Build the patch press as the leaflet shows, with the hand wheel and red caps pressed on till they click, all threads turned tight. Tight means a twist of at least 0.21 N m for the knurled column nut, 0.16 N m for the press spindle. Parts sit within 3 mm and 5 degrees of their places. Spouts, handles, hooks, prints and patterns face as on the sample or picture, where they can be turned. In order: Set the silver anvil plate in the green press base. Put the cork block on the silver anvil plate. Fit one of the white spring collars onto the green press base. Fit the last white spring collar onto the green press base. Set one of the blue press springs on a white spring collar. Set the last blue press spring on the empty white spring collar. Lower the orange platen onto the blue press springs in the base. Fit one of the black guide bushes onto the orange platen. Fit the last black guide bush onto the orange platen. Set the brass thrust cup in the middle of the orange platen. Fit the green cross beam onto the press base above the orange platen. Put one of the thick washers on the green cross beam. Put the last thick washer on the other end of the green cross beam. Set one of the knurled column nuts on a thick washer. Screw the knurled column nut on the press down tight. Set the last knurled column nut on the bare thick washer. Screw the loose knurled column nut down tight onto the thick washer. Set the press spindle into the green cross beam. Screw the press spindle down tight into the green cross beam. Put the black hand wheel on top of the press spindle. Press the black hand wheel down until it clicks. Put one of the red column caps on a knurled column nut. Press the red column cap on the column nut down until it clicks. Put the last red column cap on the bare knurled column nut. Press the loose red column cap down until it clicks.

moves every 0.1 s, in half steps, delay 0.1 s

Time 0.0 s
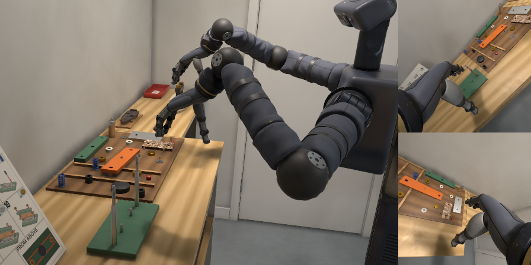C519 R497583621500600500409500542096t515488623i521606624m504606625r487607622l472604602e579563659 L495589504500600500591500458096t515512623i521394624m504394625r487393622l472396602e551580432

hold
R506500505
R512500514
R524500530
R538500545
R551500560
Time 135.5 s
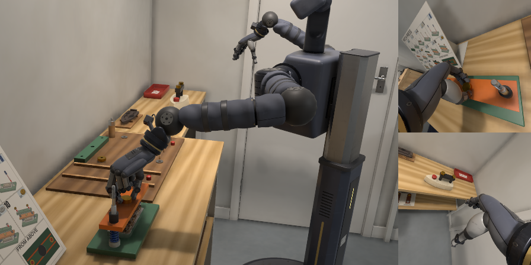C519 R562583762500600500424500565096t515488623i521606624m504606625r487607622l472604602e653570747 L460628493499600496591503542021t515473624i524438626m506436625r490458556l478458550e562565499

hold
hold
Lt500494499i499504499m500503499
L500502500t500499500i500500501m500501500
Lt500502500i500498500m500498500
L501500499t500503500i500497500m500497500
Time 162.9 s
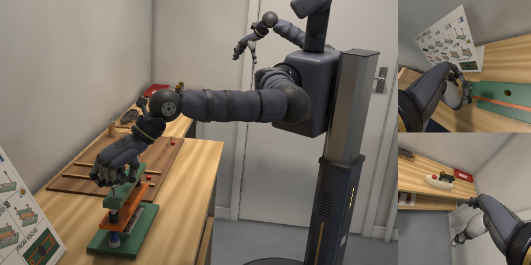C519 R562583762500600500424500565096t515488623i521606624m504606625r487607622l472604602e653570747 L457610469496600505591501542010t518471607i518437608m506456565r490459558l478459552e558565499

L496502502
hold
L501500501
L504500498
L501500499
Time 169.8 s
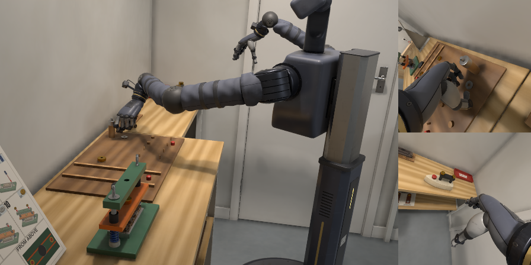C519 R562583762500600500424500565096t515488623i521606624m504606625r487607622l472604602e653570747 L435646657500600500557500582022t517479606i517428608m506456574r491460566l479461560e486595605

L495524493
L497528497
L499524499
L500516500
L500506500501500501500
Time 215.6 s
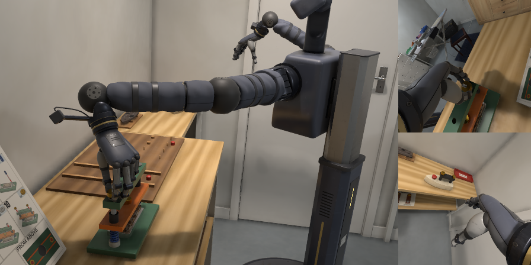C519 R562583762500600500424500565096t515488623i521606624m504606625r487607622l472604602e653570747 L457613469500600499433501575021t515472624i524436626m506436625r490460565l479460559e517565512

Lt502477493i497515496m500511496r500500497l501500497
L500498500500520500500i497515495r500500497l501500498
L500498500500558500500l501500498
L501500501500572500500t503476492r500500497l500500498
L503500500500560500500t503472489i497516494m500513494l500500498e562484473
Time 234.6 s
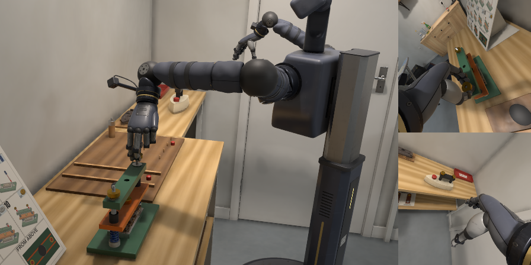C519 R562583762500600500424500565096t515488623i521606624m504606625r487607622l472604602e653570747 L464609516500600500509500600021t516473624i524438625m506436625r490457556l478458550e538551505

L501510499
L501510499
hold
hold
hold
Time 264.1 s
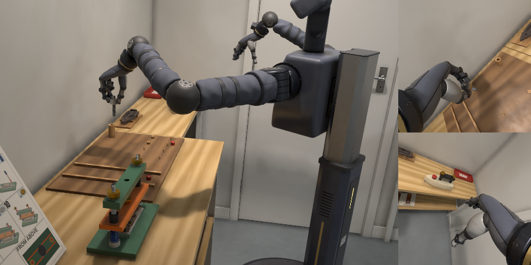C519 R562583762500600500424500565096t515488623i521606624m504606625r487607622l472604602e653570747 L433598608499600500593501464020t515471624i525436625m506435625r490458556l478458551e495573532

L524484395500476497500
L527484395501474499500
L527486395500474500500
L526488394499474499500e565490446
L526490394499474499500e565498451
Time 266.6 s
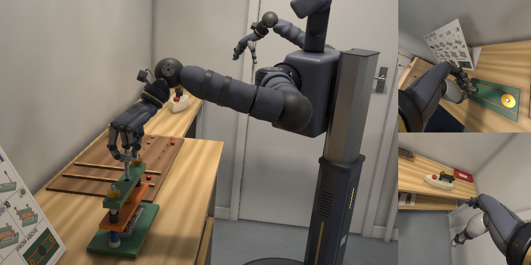C519 R562583762500600500424500565096t515488623i521606624m504606625r487607622l472604602e653570747 L461599493500600500582500557020t515471624i525436625m506435625r490458556l478458551e560569499

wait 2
L500500500
L499502501
L499506501
L499510501
L500510500
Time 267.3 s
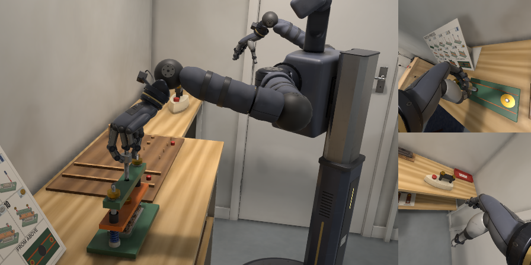C519 R562583762500600500424500565096t515488623i521606624m504606625r487607622l472604602e653570747 L461601493500600499582500557020t515471624i525436625m506435625r490458556l478458551e560569499

L500510500
L500510500
L500510500
L501510501
L501510501
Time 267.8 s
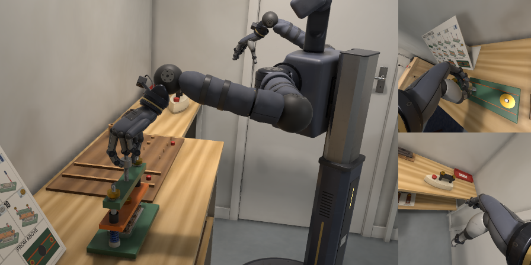C519 R562583762500600500424500565096t515488623i521606624m504606625r487607622l472604602e653570747 L461604493500600499582500557020t515471624i525436625m506435625r490458556l478458551e560570499

L500510500
L500508500
L500510500
L500510500
L500510500
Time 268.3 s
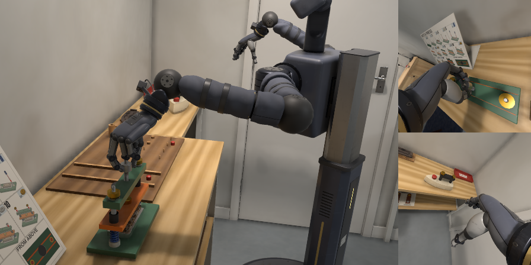C519 R562583762500600500424500565096t515488623i521606624m504606625r487607622l472604602e653570747 L460607493500600500582500557020t515471624i525436625m506435625r490458556l478458551e561570499

L500508500
L501510501
L501510501
L500510500
L500510500
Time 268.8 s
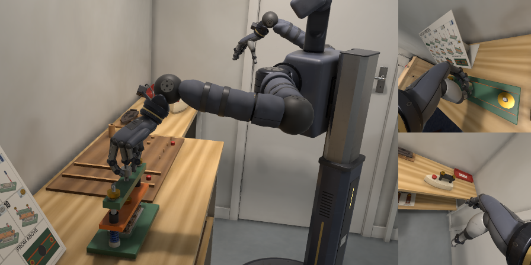C519 R562583762500600500424500565096t515488623i521606624m504606625r487607622l472604602e653570747 L460610493500600499582501557020t515471624i525436625m506435625r490458556l478458551e561571499

L500510500
L500508500
L500506500t504478493i497511497r500499499
hold
hold
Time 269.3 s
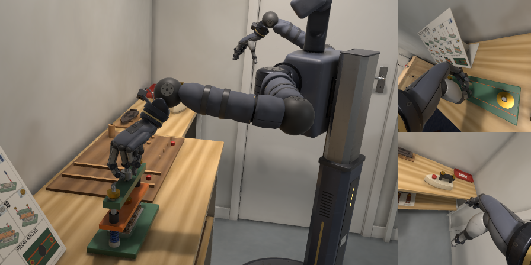C519 R562583762500600500424500565096t515488623i521606624m504606625r487607622l472604602e653570747 L461611493499600499582501557020t515471624i524437625m506436625r490457556l478458551e561571499

L500502500501538499500e511514499
L500504500501578499500
L500502500500594500500e507534501
L500502500500594500500
L499504501500594500500
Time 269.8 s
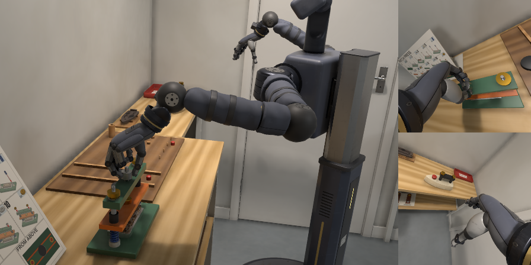C519 R562583762500600500424500565096t515488623i521606624m504606625r487607622l472604602e653570747 L461611493500600500600500499020t517471625i524436626m506437624r490457556l478458551e562577499

L499502501500594500500t501478492
L499502501500594500500
L499502501500594500500
L499502501500594500500
L499502501500588500500t500478493
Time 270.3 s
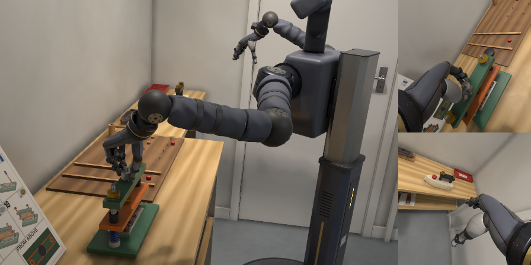C519 R562583762500600500424500565096t515488623i521606624m504606625r487607622l472604602e653570747 L461611493499600500565501424020t516471624i523436626m506437624r490457556l478458551e545579501

L499502501499556499500
hold
hold
hold
Lt500483495i499508497m500505497
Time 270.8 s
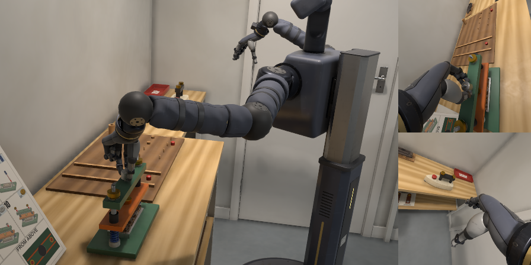C519 R562583762500600500424500565096t515488623i521606624m504606625r487607622l472604602e653570747 L460611493499600500544500410020t516472624i524437625m506437624r490457556l478458551e537578503

L500500500t500494499i500503499m500502499
Lt500501500i500499500m500499500
Lt500502500i500498500m500498500
L500500500500498500500t500503499i499496500m500497500
L500500500500492500500t500503500i500496500m500496500
L500500500500462500500t500511500i500488500m500488501r500502504l501502502
L501500499500430500500t499516500i500483500m500482501r500501503l500501503e569522484
L503500500501412501500t499513500r500502507l501502506
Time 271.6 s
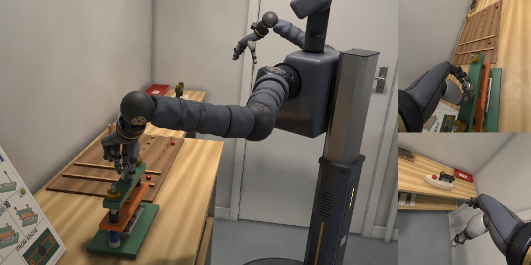C519 R562583762500600500424500565096t515488623i521606624m504606625r487607622l472604602e653570747 L460612493500600499560499420038t516481625i524427626m506428625r490458557l478459552e545580501

L501498501501408501500r500501504l500501504
L500498500501406501500
L500500500500406500500r500500502l500500502
L500500500500408500500e545470498
L499500501501410501500r500500502
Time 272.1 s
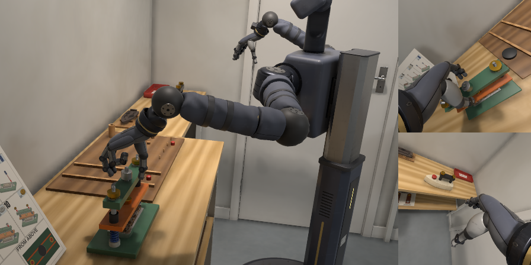C519 R562583762500600500424500565096t515488623i521606624m504606625r487607622l472604602e653570747 L461612493501600499600499493060t515491625i523416625m506416625r490460563l478461557e562576499

L499500501501410501500r500500502l501500502
L500500500501412501500r500500502
L499498501500442503500
L497498500499476501500
hold
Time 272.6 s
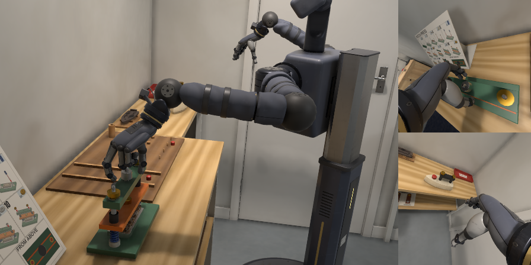C519 R562583762500600500424500565096t515488623i521606624m504606625r487607622l472604602e653570747 L460611493499600499583501556060t515491625i523416625m506416625r490459566l479461560e562568499

hold
L497502495501500499500
L487502494
L465502506e465508500
L450500517
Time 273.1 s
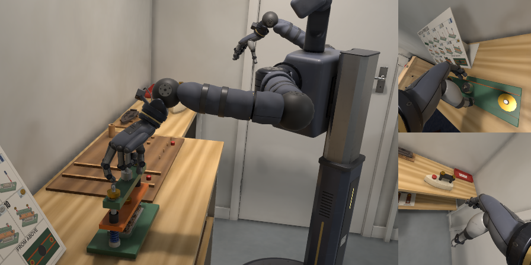C519 R562583762500600500424500565096t515488623i521606624m504606625r487607622l472604602e654569747 L458611492500600500582500557060t515491625i523416625m506416625r490459566l479461560e558569499

L463500505
L491502484
L516498477
L530498479
L527500470
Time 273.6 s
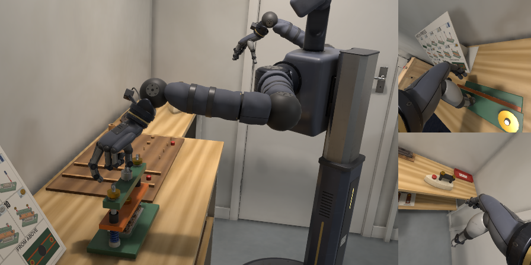C519 R562583762500600500424500565096t515488623i521606624m504606625r487607622l472604602e654569747 L454612492500600500582500557061t519492625i523416625m506416625r490459566l479461560e556569499

L511502461t494498499
L491502462t494495499
L474502472t494491500
L464502489t498489500
L462500512t502491500
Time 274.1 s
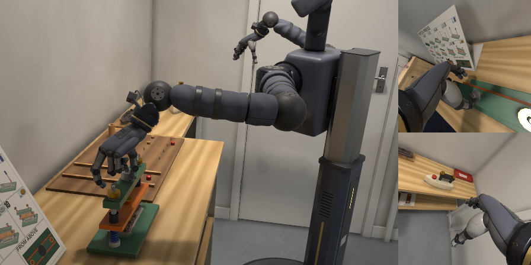C519 R562583762500600500424500565096t515488623i521606624m504606625r487607622l472604602e654569747 L454612484500600500582500557062t510493624i523416625m506416625r490459566l479461560e553569499

L473498530t505493500
L489500539t508497501
L509500541t509504502
L526502534t510510502
L537504512t506516502e535506497
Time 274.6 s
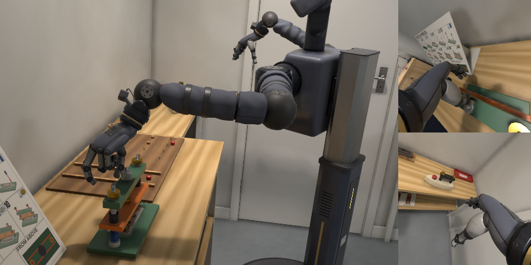C519 R562583762500600500424500565096t515488623i521606624m504606625r487607622l472604602e654569747 L450612491500600500582500557045t516476624i523416625m506416625r490459566l479461560e552568499

L540502488t501516500e538510497
L528500472t498512500
L512500463t493508499
L492502464t492502500
L476500473t493496500
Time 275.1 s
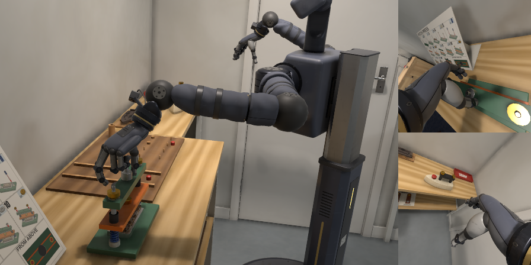C519 R562583762500600500424500565096t515488623i521606624m504606625r487607622l472604602e653570747 L456612486500600500582500557069t519500624i523416625m506416625r490459566l479461560e557570499

L464500492t495492500
L461500511t499490500
L470500527t504489501
L485500540t510491501
R502502504 L502500545t515496502
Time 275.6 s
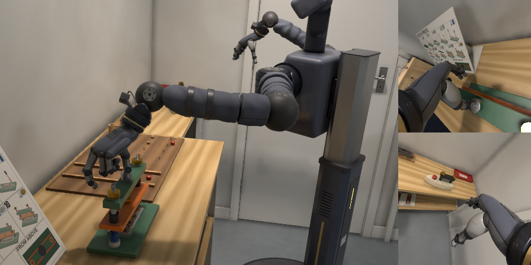C519 R562583761500600500424500565096t515488623i521606624m504606625r487607622l472604602e653570747 L450612485500600500582500557057t502488623i523416625m506416625r490459566l479461560e551569499

L519502541t517504502
L534504522t515514502
L542504495t508519501
R500498497 L530500470t502513500
L511502461t498509500
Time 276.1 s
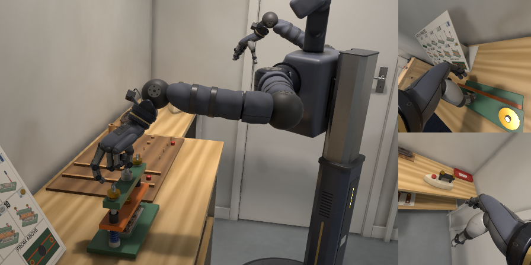C519 R563583763500600500424500565096t515488623i521606624m504606625r487607622l472604602e654570747 L456612491500600500582500557060t524491624i523416625m506416625r490459566l479461560e557569499

L491504462
L474502472t494497500
L464500489t493490501e470508503
R497498497 L456502507t494485500
L463502526t501484500
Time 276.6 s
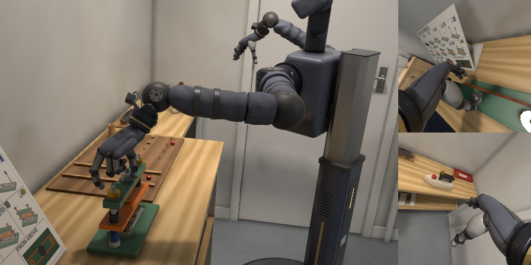C519 R562583762500600500424500565096t515488623i521606624m504606625r487607622l472604602e653571747 L453612484500600500582500557071t510503623i523416625m506416625r490459566l479461560e552570499

L478500542t508485501
R500504506 L500500548t513491501
L518502543t516501502
L534504519t514511502
R500500500 L541504491t507516502
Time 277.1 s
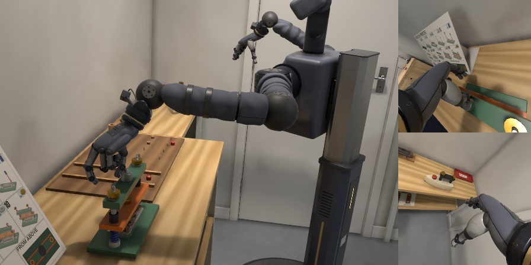C519 R562583762500600500424500565096t515488623i521606624m504606625r487607622l472604602e653571747 L451612491500600500582500557043t516475623i523416625m506416625r490459566l479461560e552569499

L528502472t501512500
L514502461t496511500
L495502461t491506500
L478502467t489499501
R497498495 L465502482t488491501
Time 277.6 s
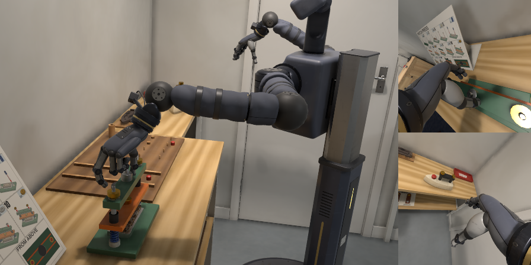C519 R562583763500600500424500565096t515488623i521606624m504606625r487607622l472604602e653571747 L455612486500600500582500557073t527504624i523416625m506416625r490459566l479461560e555569499

R495498493 L457502499t490485501
L462504522t498481500
R496502502 L474502541t505482500
R502504507 L475500545t512487501
L474502541t516497501e476510503
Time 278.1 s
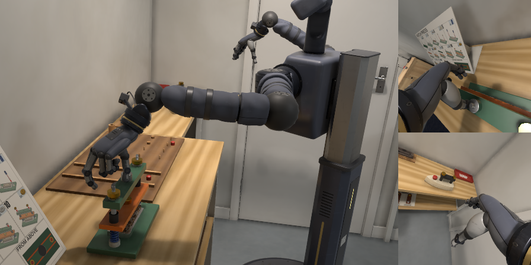C519 R562583761500600500424500565096t515488623i521606624m504606625r487607622l472604602e653571747 L450613487500600500582500557051t503482622i523416625m506416625r490459566l479461560e550568500

L503502538t514505502e503504500
Re500496500 L538502529t504506501e539496495
R500498497 L565500505t499507501e563504492
Re500494500 L567496488t497506500e563500495
L545502489e545502498
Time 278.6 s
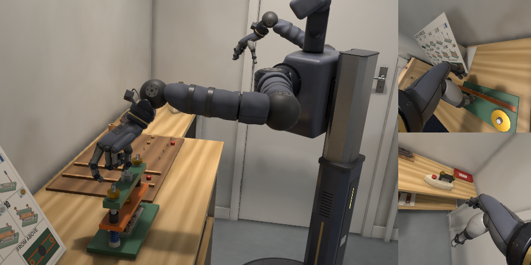C519 R562583762500600500424500565096t515488623i521606624m504606625r487607622l472604602e654569747 L456613494500600499582501557057t517488624i523416625m506416625r490459566l479461560e559569499

L518502500
hold
Lt499500500
hold
R503498500
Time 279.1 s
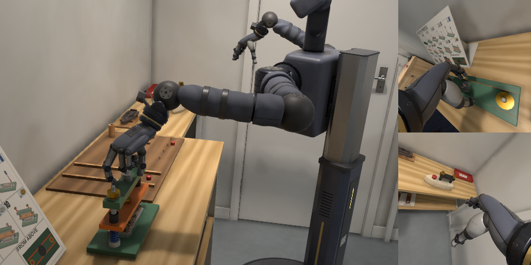C519 R562583762500600500424500565096t515488623i521606624m504606625r487607622l472604602e654569747 L460613493500600500582500557060t515491624i523416625m506416625r490459566l479461560e561569499

hold
hold
L500500500500456500500t500494500i500505500m500508500
L500500500500412500500m500510500
L499500501500394500500i500505500m500505500
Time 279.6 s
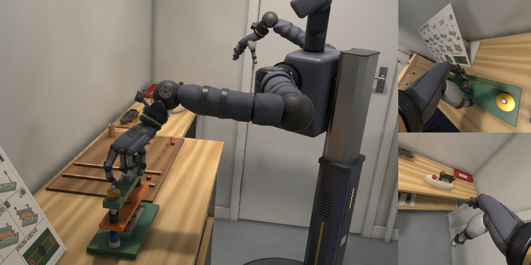C519 R562583762500600500424500565096t515488623i521606624m504606625r487607622l472604602e654569747 L461613493500600500568500573054t515488624i523418625m506420625r490459566l479461560e556567499

L497500500500392500500t500496500i500505500m500504500e407498513
L499500499500392500500t500496500i500505500
L500498500499392499500e402480528
L500498500499390499500i500501500e403458536
L501500501499398499500t500492499i500504499m500505499r500500499l500500499e414460539
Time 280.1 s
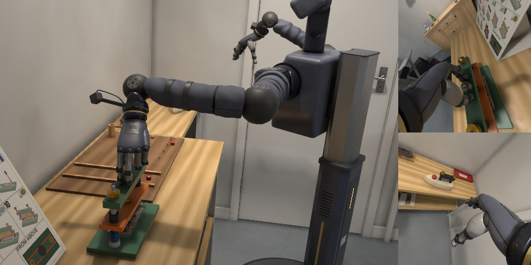C519 R562583762500600500424500565096t515488623i521606624m504606625r487607622l472604602e653570747 L460613493499600500476500597042t515482624i523425625m506426625r490459566l479461560e532562505

L500500503500436500500t500498500i500502500m500502500r500501500l500501500
Lt501490499i500506500m500505499r500500498l500500498
Lt500503501i500498501m500497501r500500501l500500501
hold
Ll500500501
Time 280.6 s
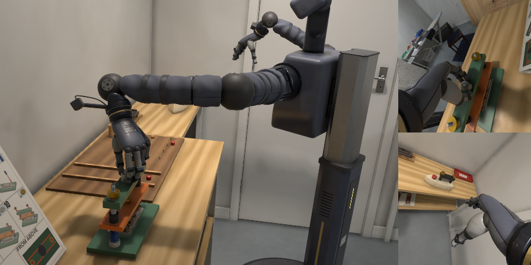C519 R562583762500600500424500565096t515488623i521606624m504606625r487607622l472604602e654570747 L460613493499600500441500581033t515477624i523428626m506428625r490460565l479461559e525560508

hold
Lt500494500i500506500m500506500
L501500499
Lt500493500i500507500m500506500
Lt500495500i500507500m500506500
